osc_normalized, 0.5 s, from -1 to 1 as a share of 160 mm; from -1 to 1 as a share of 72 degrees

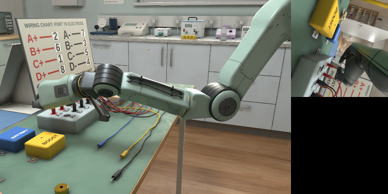R 767 250 821, 65 -66 -37, 71 71 -1, 6, tips 20 38 128, 24 73 131, 8 53 81, -13 50 72. Base. Camera 236 881 1084, 31 -90 -30, -94 -33 1

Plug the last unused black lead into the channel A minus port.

[-0.520, 0.297, 0.217, 0.352, 0.090, -0.167, 0.87, 0.013, 0.013, 0.002, 0.000, 0.000, 0.000, 0.000, -0.002, 0.026, 0.000, -0.010, 0.032, 0.000, 0.000, 0.000]
